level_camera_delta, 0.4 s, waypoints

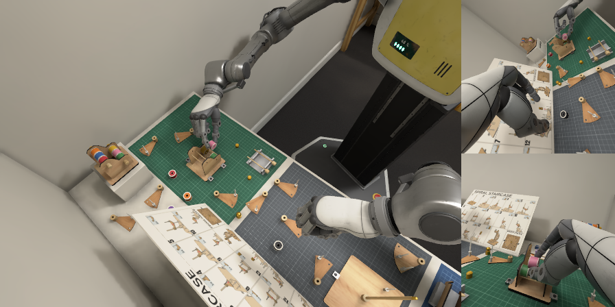R -87 661 420, 11 71 -70, -55 -54 -63, 9, tips 16 33 134, 16 69 136, 7 48 74, -11 45 66. L 159 564 131, -18 97 -16, 93 11 -35, 24, tips 14 -23 134, 16 -79 135, 7 -47 80, -11 -44 72. Base. Camera 737, -3 87 50, 100 4 0

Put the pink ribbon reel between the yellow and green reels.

R496506497500501501491t499506499i500495499m500500501r500500500 L500500500t500500500i500500500m500500500r500500500 B500500500
